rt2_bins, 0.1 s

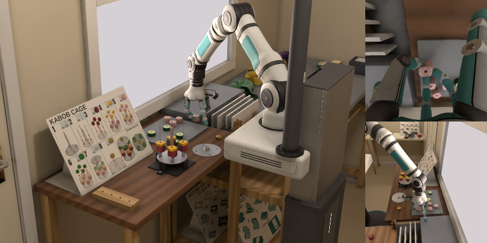R 583 -283 917, 0 0 -100, 81 59 1, 28, tips 0 -22 147, 110 -36 132, 13 17 146, -13 19 147, -107 -35 134. Base. Camera -640 1687 1918, 50 -76 -41, -84 -55 0

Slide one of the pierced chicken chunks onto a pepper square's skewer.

0 126 136 143 128 129 128 233 128 128 128 127 128 129 128 128 128 128 128 128 129 128 129 128 128 128
